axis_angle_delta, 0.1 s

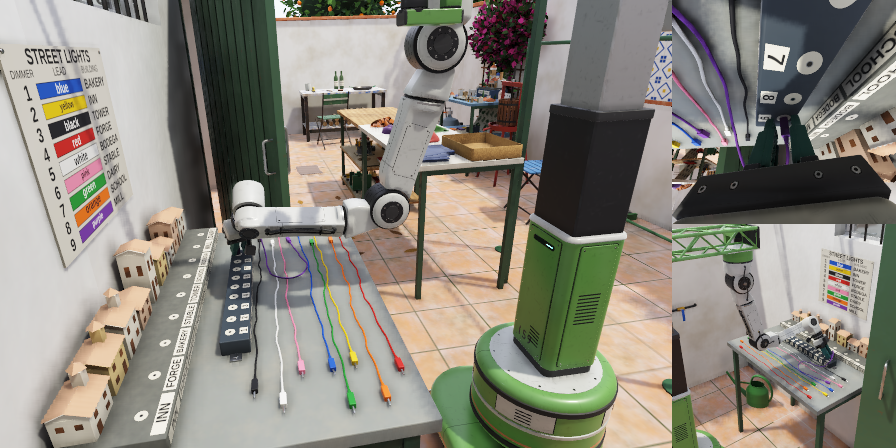R 814 -163 60, 23 -53 -81, 92 40 0, 21. Base. Camera 681 929 562, -12 -92 -38, -99 15 -3

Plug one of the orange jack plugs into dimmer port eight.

position: -0.1 0.2 0.0; rotation: 0.94 -0.18 -0.29 0.1; gripper: 2.6
base: 0.0 0.0 0.0
